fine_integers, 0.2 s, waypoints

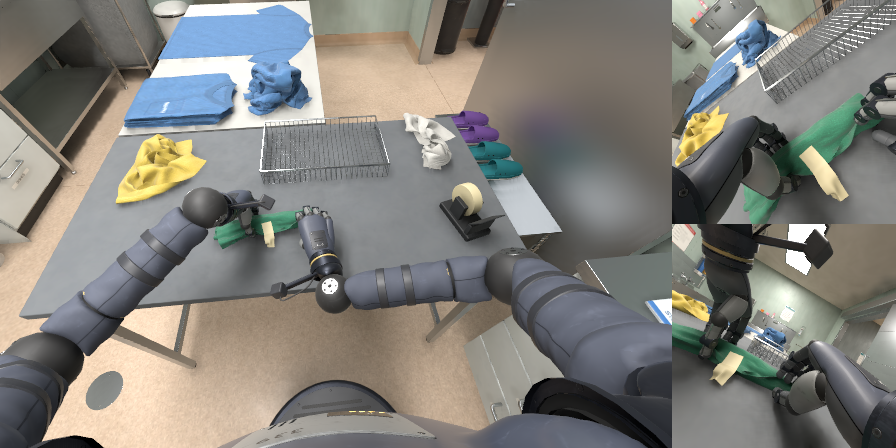R 535 35 867, 70 21 -68, 69 4 72, 14, tips 15 32 124, 21 61 125, 4 61 125, -13 62 122, -27 64 110. L 563 160 857, 0 -7 -100, -100 0 0, 42, tips 15 -15 125, 21 -73 125, 4 -71 125, -13 -69 123, -28 -68 109. Base. Head -6 54. Camera 123 -7 1438, 58 -6 -81, -10 -99 0
53494,3492,86692,16792,19141,9474,1398,1519,3225,12403,2072,6129,12512,406,6116,12489,-1286,6156,12182,-2711,6369,10965,56283,16019,85698,21856,-21890,809,4158,1531,-1550,12472,2132,-7274,12513,407,-7142,12525,-1299,-6946,12267,-2754,-6817,10920,0,0,0,-1016,9478

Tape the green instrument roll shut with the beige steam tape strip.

52701,3479,86678,16793,19141,9474,1412,1501,3279,12414,2069,6106,12497,411,6099,12497,-1290,6163,12180,-2702,6377,10963,56301,16019,85682,21861,-21886,823,2701,1491,-2362,12372,2128,-6943,12453,413,-6974,12477,-1272,-6660,12162,-2749,-6812,10922,2,0,1,-1046,9470
